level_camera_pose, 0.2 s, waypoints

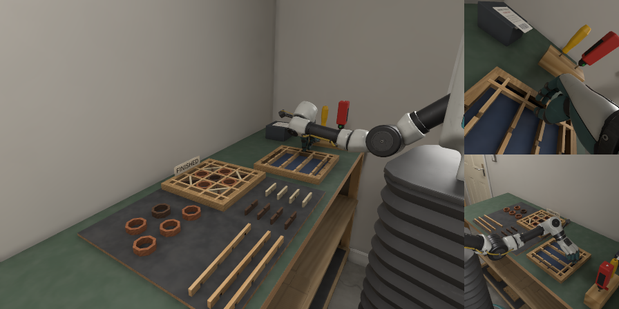R 316 421 1142, -1 99 11, 55 -9 83, 13, tips 14 33 125, 22 61 126, 4 61 125, -10 40 66, -21 39 59. Base. Camera 469, -1 36 93, 100 2 0
R579605536499599511555491583013t500500500i500500500m500500500r500500500l500500500 B500500500

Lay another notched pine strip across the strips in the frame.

R579602537499600509547493588013i501500499m502499500
